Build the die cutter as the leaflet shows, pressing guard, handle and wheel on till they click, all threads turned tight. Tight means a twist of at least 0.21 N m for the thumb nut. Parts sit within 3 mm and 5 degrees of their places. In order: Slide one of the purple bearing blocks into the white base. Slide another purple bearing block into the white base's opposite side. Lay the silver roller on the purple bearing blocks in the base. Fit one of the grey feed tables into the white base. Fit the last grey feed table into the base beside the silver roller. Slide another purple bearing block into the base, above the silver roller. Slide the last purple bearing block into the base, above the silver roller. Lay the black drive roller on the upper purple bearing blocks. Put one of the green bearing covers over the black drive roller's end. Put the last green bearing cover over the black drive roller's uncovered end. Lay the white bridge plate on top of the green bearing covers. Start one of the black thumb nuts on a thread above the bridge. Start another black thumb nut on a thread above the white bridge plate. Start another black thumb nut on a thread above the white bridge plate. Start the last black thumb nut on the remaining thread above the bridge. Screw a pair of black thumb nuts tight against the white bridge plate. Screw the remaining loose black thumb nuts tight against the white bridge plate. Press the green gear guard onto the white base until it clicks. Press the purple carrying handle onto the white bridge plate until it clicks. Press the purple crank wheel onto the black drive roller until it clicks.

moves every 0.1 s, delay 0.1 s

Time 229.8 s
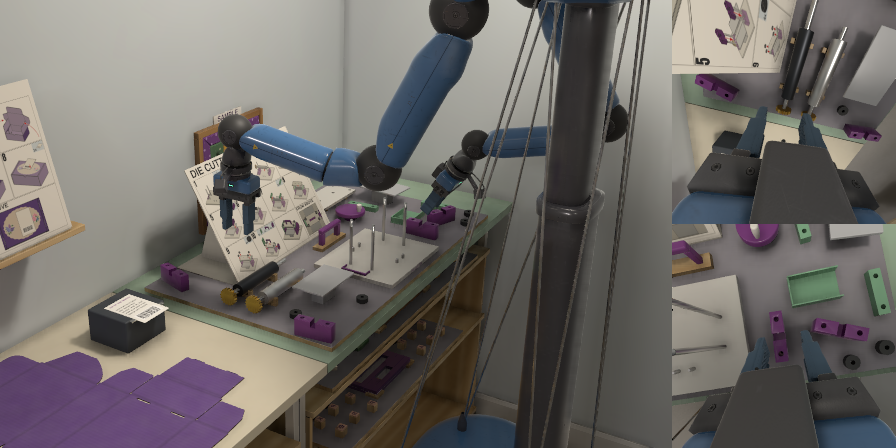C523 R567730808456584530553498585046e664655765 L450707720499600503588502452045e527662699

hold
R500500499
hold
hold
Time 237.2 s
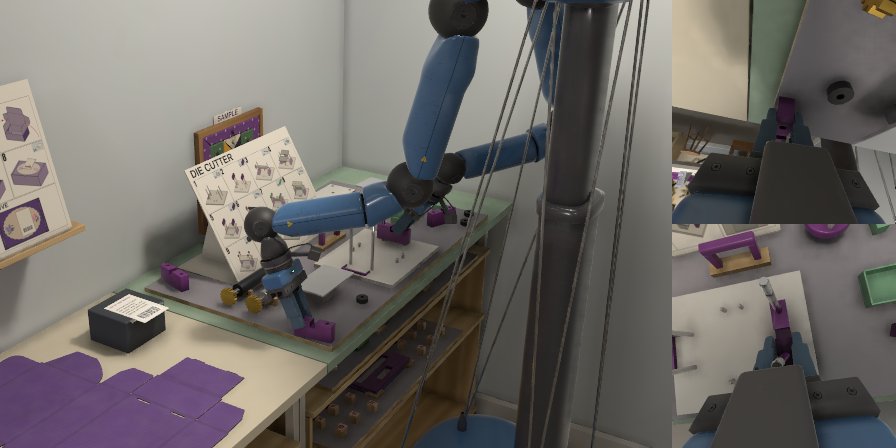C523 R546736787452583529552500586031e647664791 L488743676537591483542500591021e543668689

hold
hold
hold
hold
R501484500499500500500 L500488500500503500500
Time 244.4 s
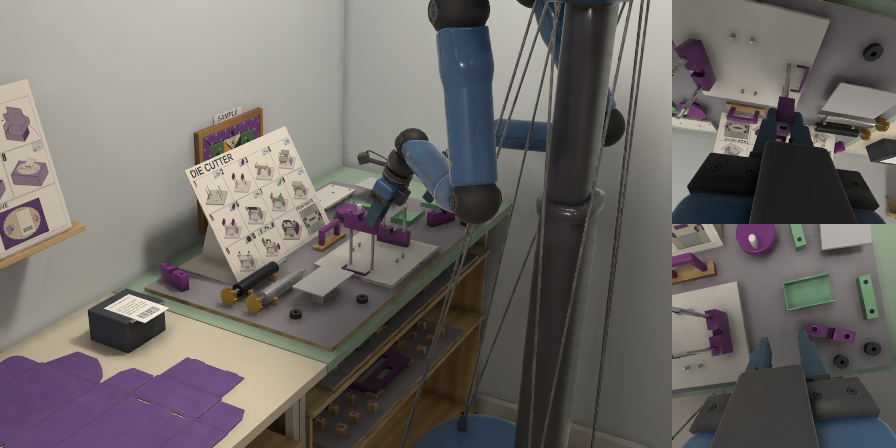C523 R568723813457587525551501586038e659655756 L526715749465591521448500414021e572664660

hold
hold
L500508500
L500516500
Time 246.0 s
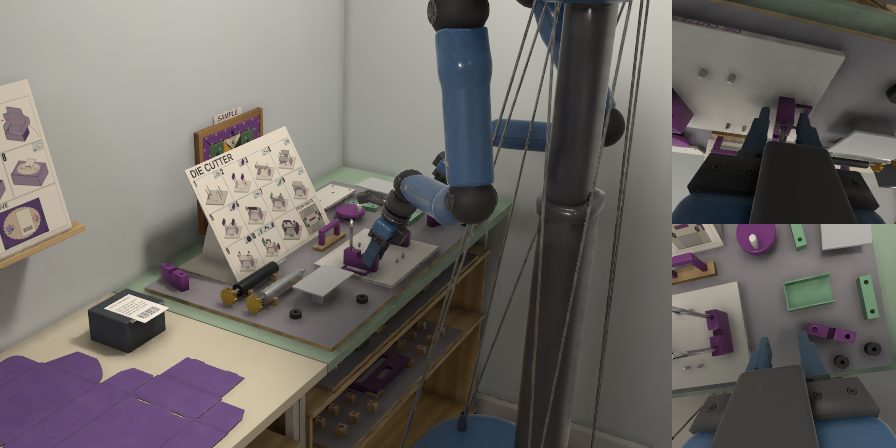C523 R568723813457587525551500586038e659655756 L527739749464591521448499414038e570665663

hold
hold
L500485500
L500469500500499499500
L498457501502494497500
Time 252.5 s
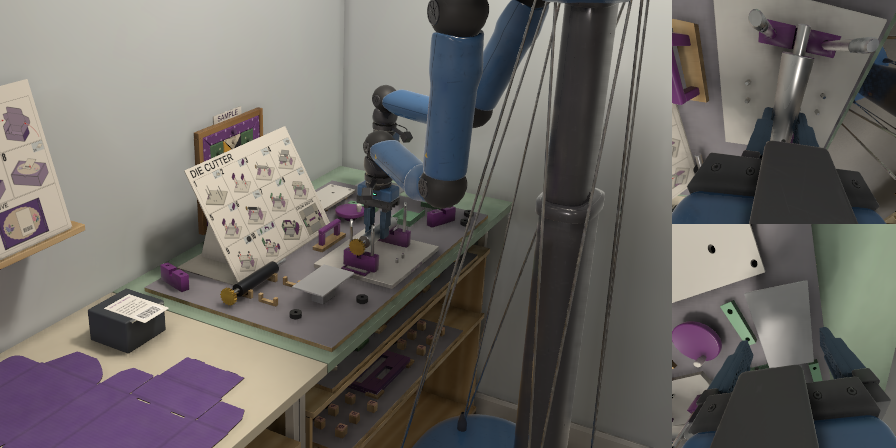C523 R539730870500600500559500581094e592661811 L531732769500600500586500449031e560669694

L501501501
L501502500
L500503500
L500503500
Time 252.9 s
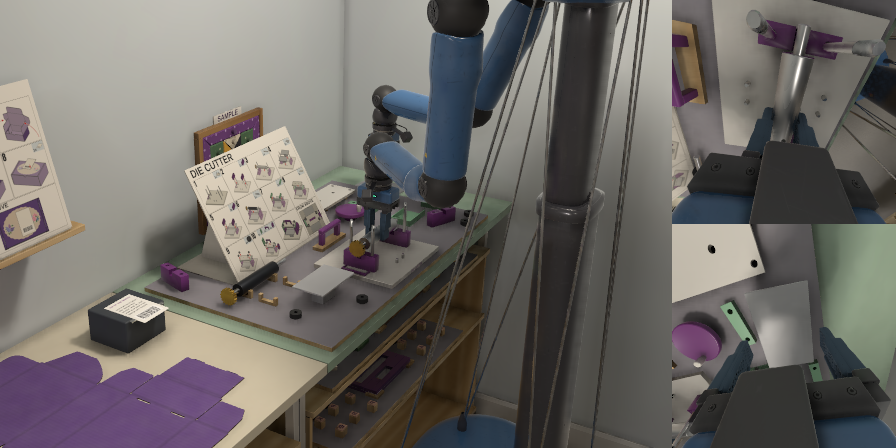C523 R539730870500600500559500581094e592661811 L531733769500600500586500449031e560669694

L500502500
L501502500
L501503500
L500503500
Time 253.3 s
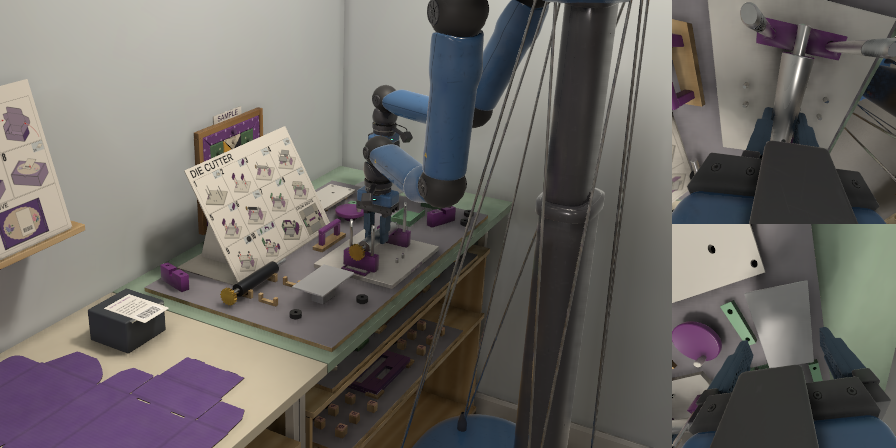C523 R539730870500600500559500581094e592661811 L531735769500600500586500449031e560669695

L500502499
L500502499
L500505500499501500517
L500504500
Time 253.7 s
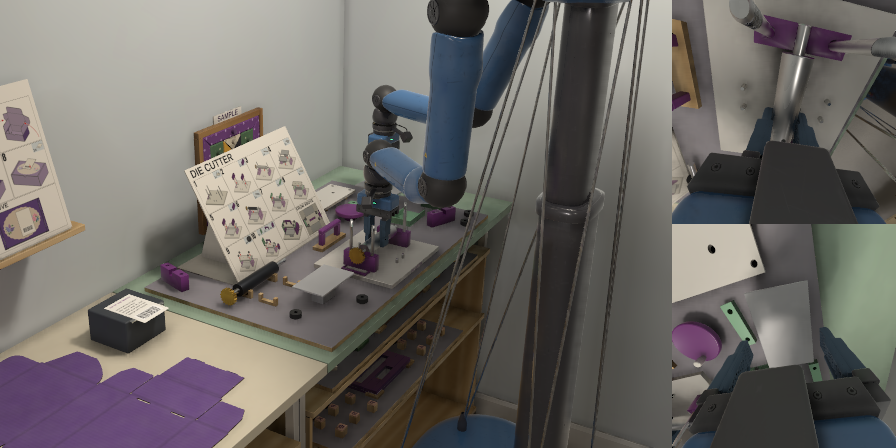C523 R539730870500600500559500581094e592661811 L531738769500600500586500449031e560669695

L501501500
L501500500
hold
hold
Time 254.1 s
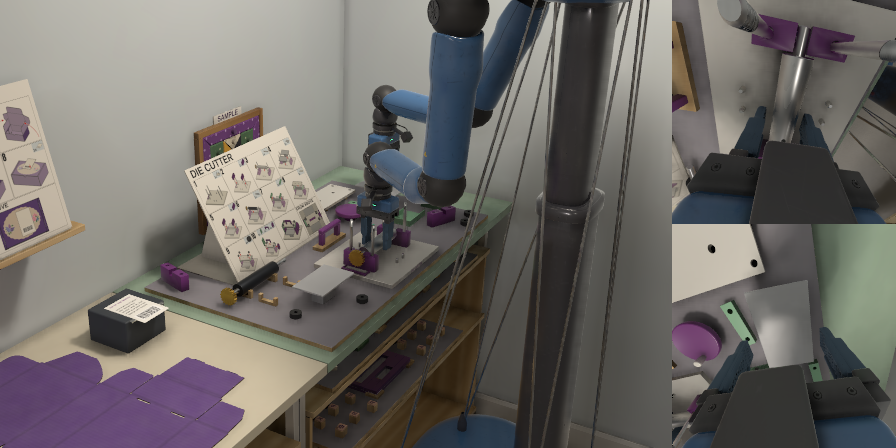C523 R539730870500600500559500581094e592661811 L531739769500600500585500448048e560669696

hold
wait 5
L500499499
hold
hold
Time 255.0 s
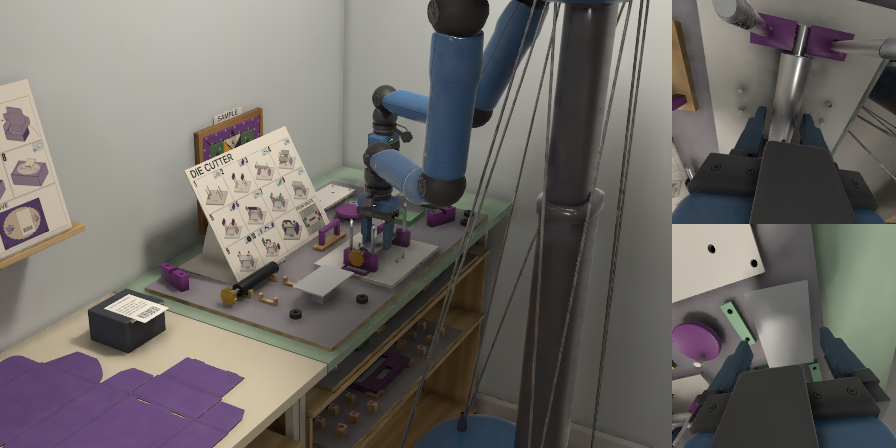C523 R539730870500600500559500581094e592661811 L531739769500600499585500448048e560669695

hold
R501508500
R501517500
R501517500
R500513500500500500460 L500500500
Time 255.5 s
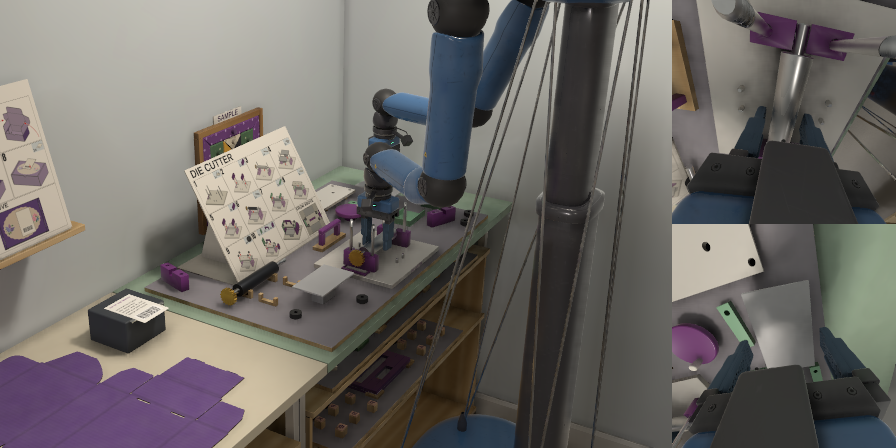C523 R539734870500600500559500581094e592661811 L531739769500600499585500448048e560669695

R500508500500500500460
R500503500500500500460
hold
hold
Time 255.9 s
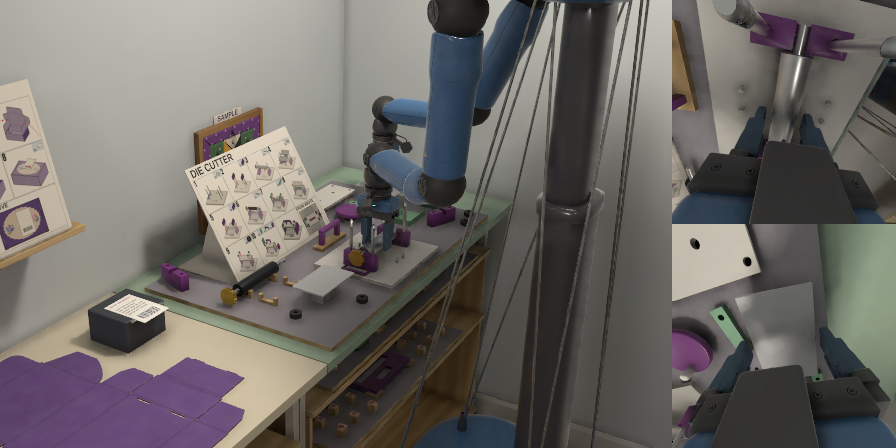C523 R539738870500600500559500581094e591660812 L531739769500600499585500448048e560669695

hold
hold
R500500500500500500460
R500500500500500500490
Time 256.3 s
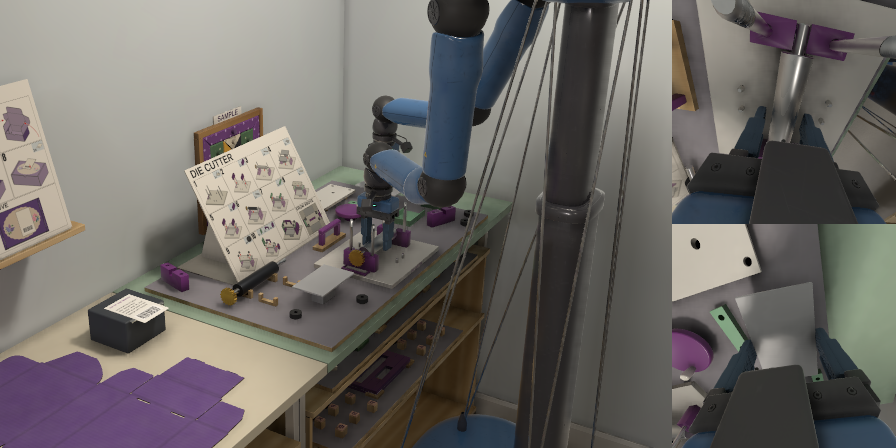C523 R539738870500600500559500581083e591660812 L531739769500600499585500448048e560669695

R500500500500500500490
R500500500500500500490
hold
R500498500 L500497500
R500487499501497500500 L500485500
R500474496502493500500 L500471499
R498467484502484499500 L496459493
R495466470502476498500 L491454485500499500540
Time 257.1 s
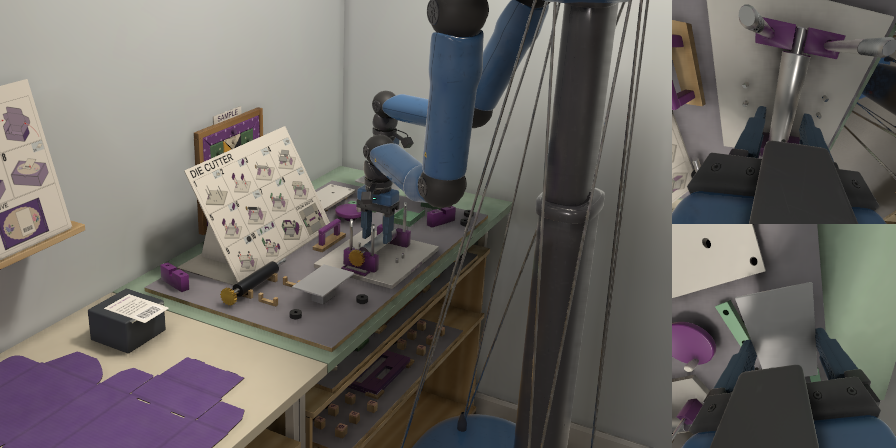C523 R539732869500600501555499584083e593662810 L531732769500600499585500448048e560669694

R491469457501473499500 L484457474500499500540
R488472450499473499500 L478465465500500500540
R485476447498474499500 L473478458499500500540
R482479446498475499500 L469491454499500501533
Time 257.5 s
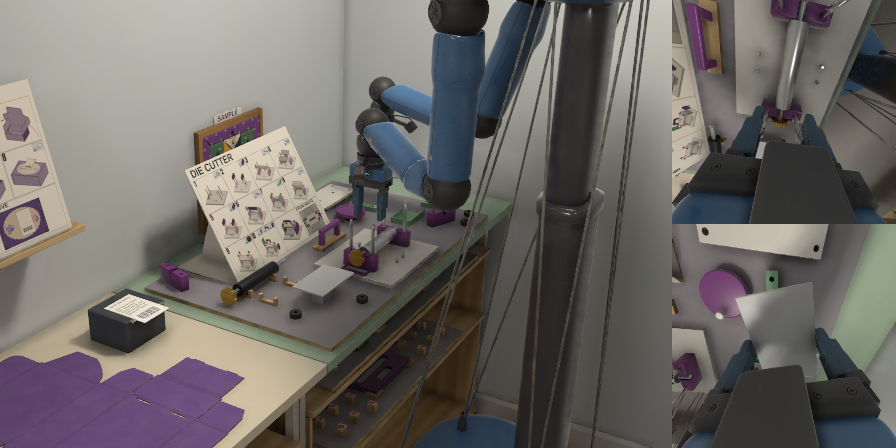C523 R536718852501600503519497598083e597665800 L524714758500600500586500448061e562670689

R481482445497476499500 L469505453
R481484445497476500500 L470516454
R481485444497476500500 L472523455
R481486444496476500500 L474527457500500500500
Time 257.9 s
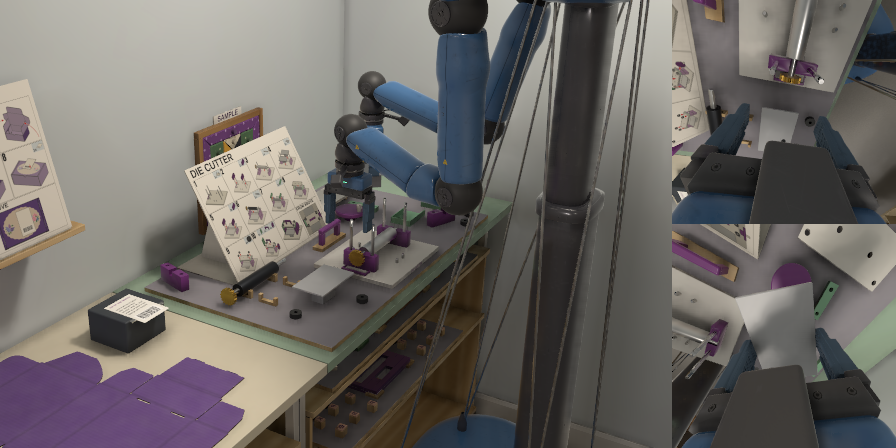C523 R527710828501600501481500598083e597667793 L511715738500600500586500448094e568669684

R482488443496476500500 L478527463
R484491442497475501500 L482524469
R487497441497474501500 L486519476
R491505442498474501500 L490515482
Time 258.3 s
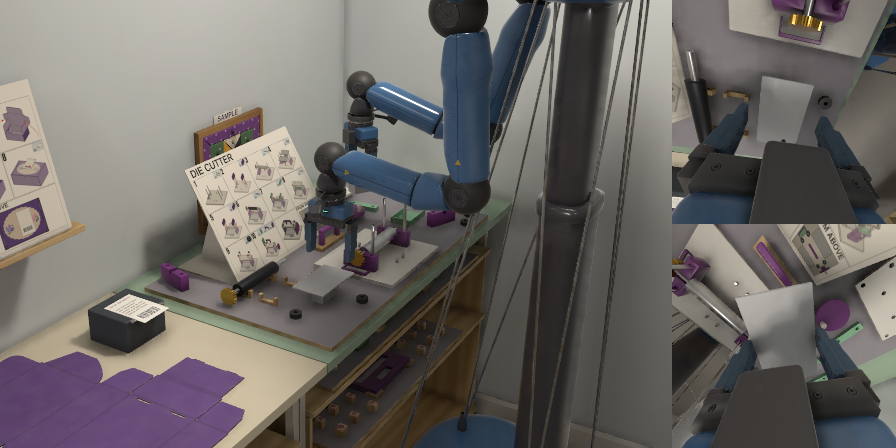C523 R520705803501600497447503584083e595666788 L501726722500600500586500448094e572669685

R496521450500476501500 L495508490
R501536460501479501500
R502542475501485501500
R502541489502490501500 L501500500
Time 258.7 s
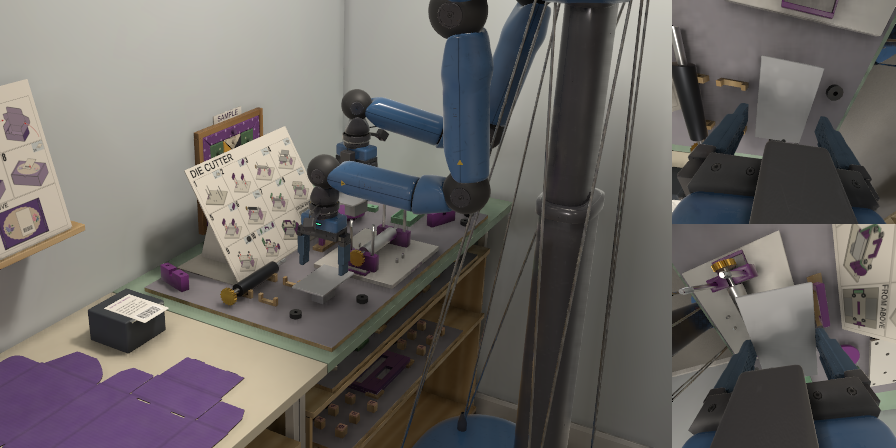C523 R518713781502600497420503560083e596667783 L498730717500600500586500448094e572669686

R501535497502495501500
R500527499501498501500
R500514500
hold
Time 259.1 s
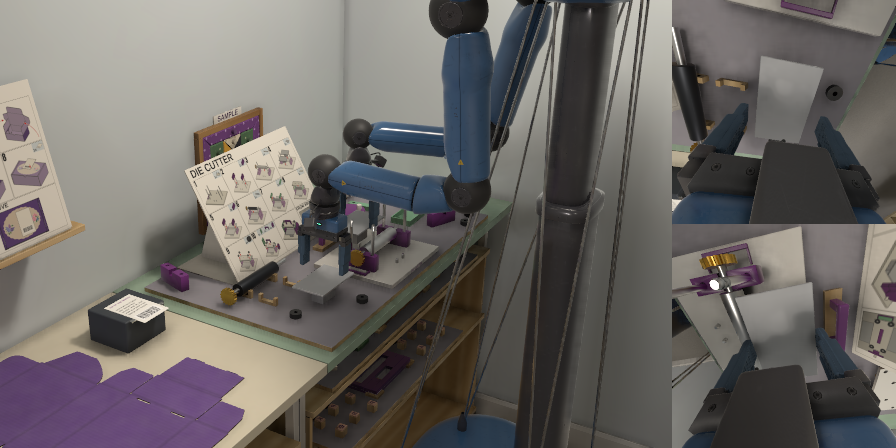C523 R518729778501600500414501551083e598667782 L498730717500600500586500448094e572669686

hold
hold
R500500500
R499502499
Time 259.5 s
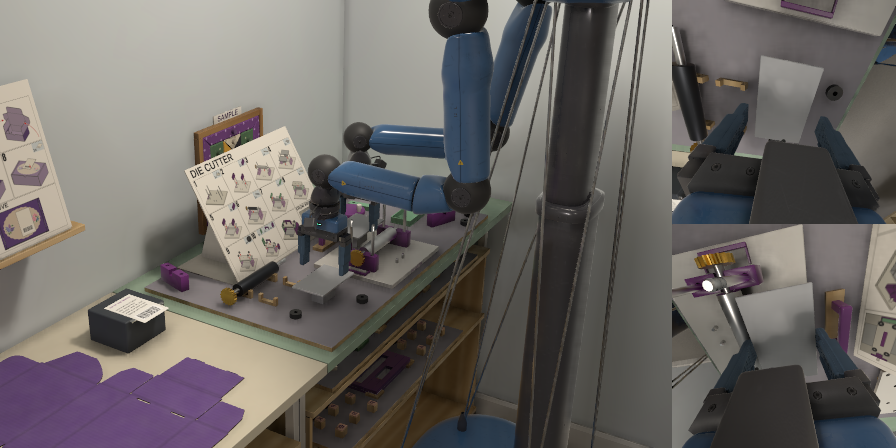C523 R518730778500600500414500551083e598667782 L498730717500600500586500448094e572669686

R499503499
R500503500
R500504500
R500504500
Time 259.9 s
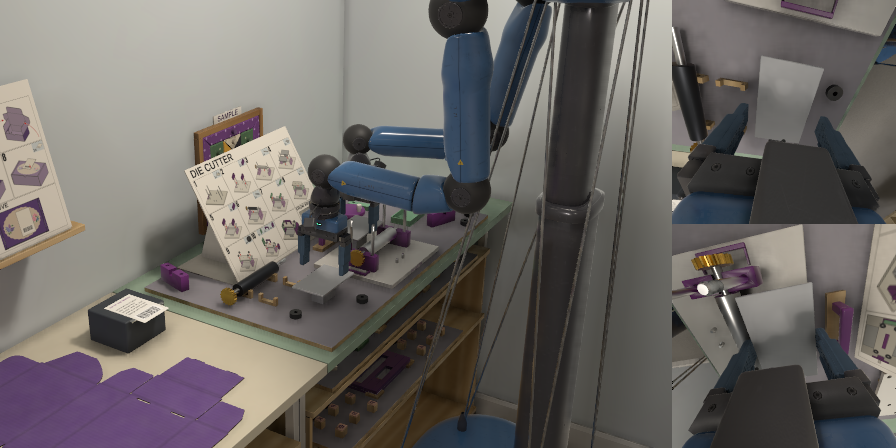C523 R518731778500600500414500551083e598667782 L498730717500600500586500448094e572669686

R500502500
hold
hold
R500504499500500500510 L500509500
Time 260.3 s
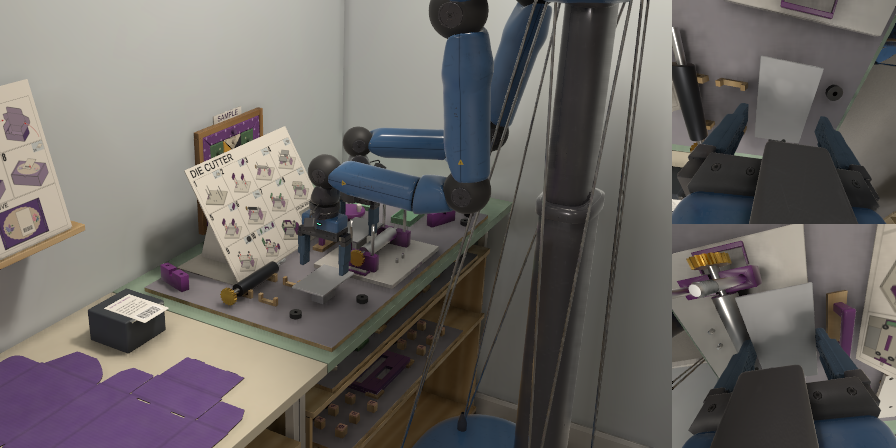C523 R518732778500600500414500551083e598667782 L498730717500600500586500448094e572669686

R500506499500500500504 L499517500
R500504500 L499517500
L500513500500500500460
L500508500500500500460
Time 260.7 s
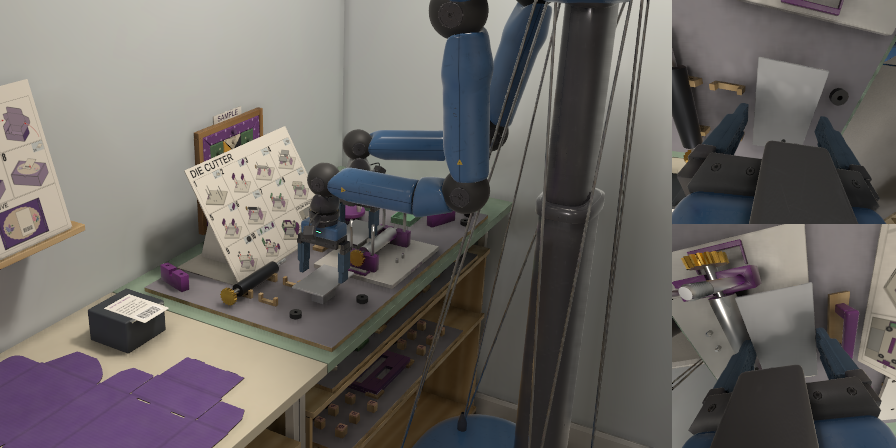C523 R518734778500600500414500551087e597667782 L498735718500600500586500448094e571669686

L500503500500500500460
hold
hold
L500500500500500500490
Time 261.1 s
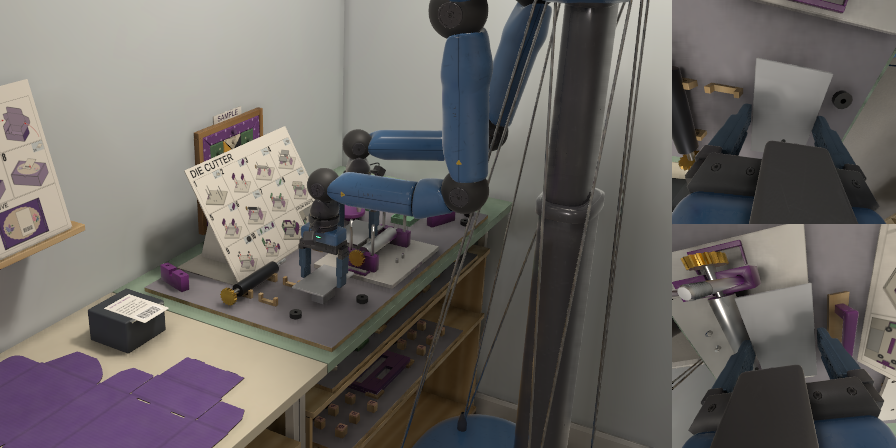C523 R518734778500600500414500551087e597667782 L498738718500600500586500448083e571669686

L500500500500500500490
L500500500500500500490
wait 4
R501485500500501500500 L502484500
R503470502500502499500 L505467501500501499500
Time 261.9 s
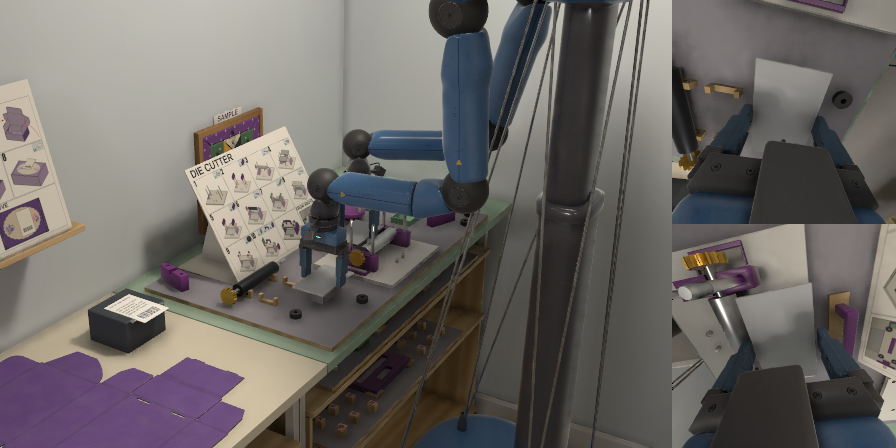C523 R518734778500600500414501551087e597667782 L498738718500600500586500448083e571669686

R510461510499504499500 L516457504500503499500
R520459520498506498500 L529454509501504498500
R530465529499507498500 L540458515502504498500
R537475535499507498460 L547465520502505499500
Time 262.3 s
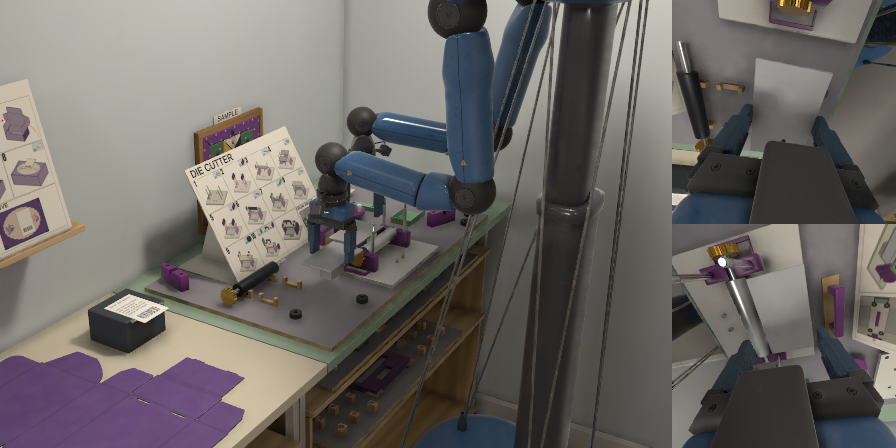C523 R523719783502600498417503556087e601668783 L505721719501600500584499445083e575668683

R541485537499506498460 L550473526503504499500
R543494538500505498460 L549478531503503499500
R543504538500504499500 L545482537502503499500
R542512538500505500472 L542485542502502499500
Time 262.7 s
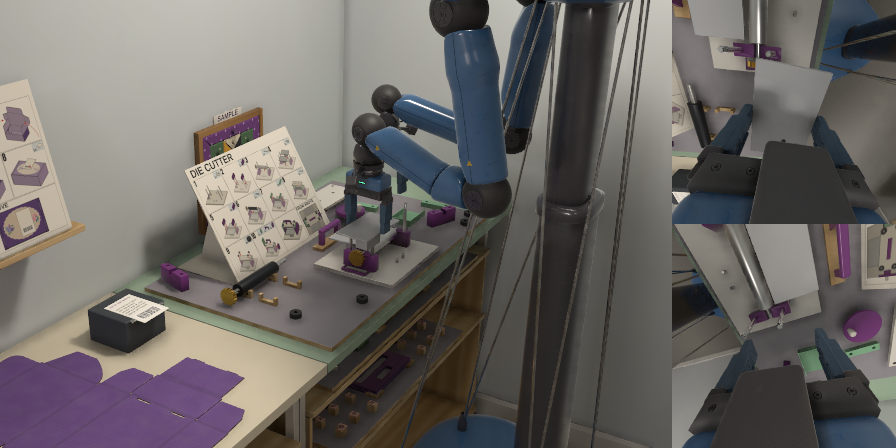C523 R540711798504600496423506564074e614669783 L526708730502600504580501441083e579666673

R541519536501506500500 L536492548502500499500
R540524535502506500500 L530501552501498500500
R539526535502506500500 L521520548498495500500
R539527534502507501500 L513537539497494500500
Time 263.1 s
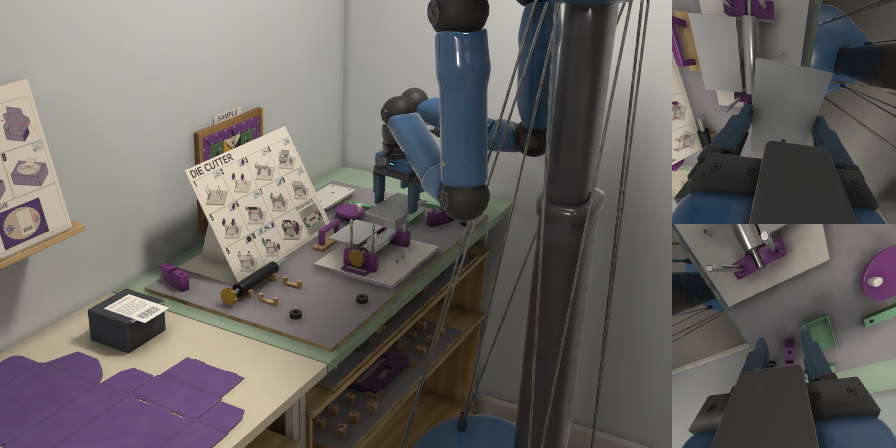C523 R558719814503600496429505570046e626669778 L542704750501600505580502440083e567668675

R535524529503507502500 L506544524498494501500
R529519524503507502500 L501544511498495501500
R523515519503506501500 L500537503
R518511514502504500500 L500528501500498500500
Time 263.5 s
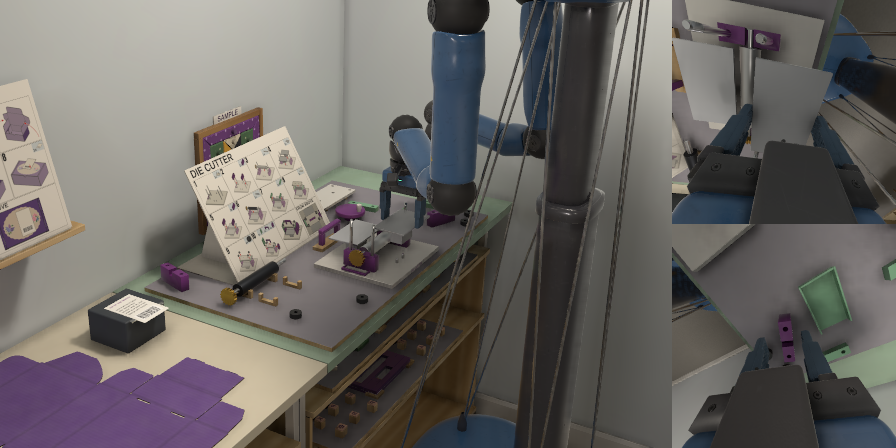C523 R573729827500600498436502577046e629668771 L545722762500600500585500447083e563669684

R510507508501502500500 L500515500
hold
hold
hold
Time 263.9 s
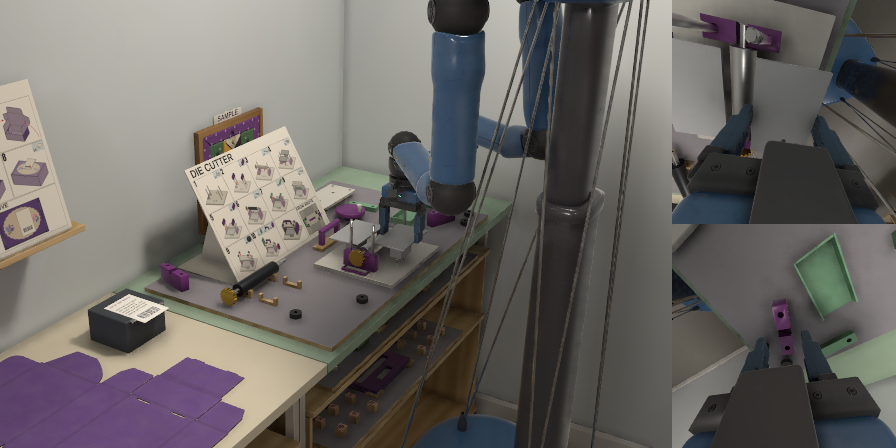C523 R578732831500600499439500580046e628668769 L545730762500600500586500449083e563669684

hold
L500501501
L500503501499500501500
L500504501
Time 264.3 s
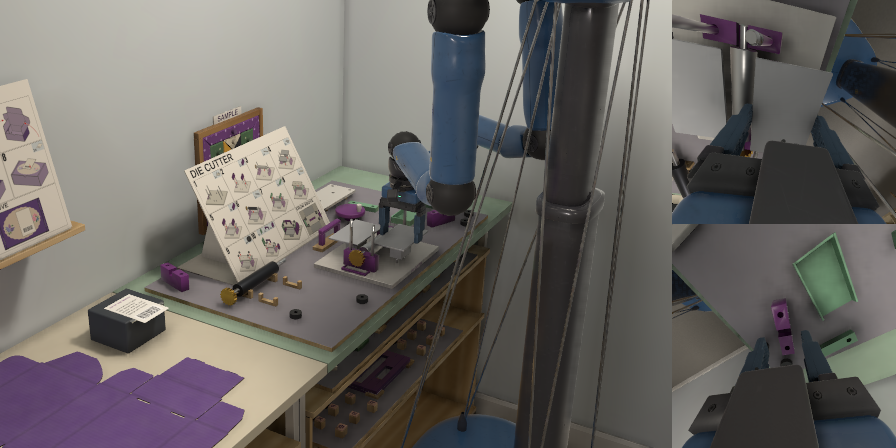C523 R578732831500600500439500580046e629668769 L545730762500600500586500449083e563669684

L500504501500500500500
L500504500
L500503499
L500502500
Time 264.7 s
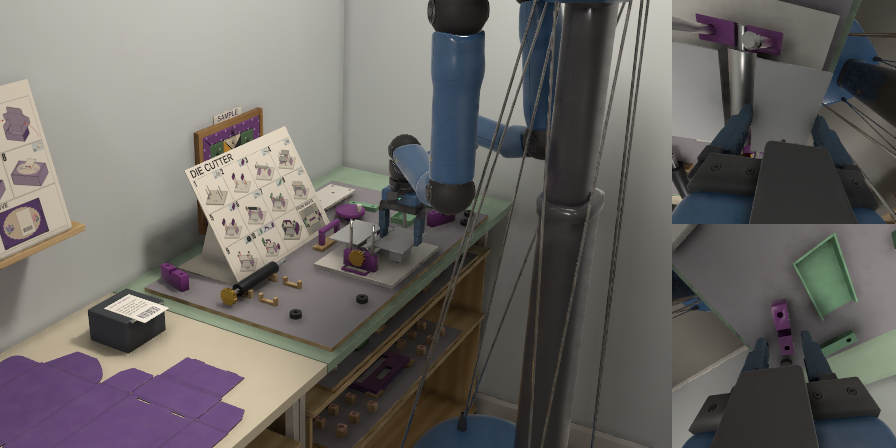C523 R578732831500600500439500580046e629668769 L545732762500600499586500449083e563669685

hold
hold
R500508500 L500503500500500500510
R500517500 L500506500500500500504
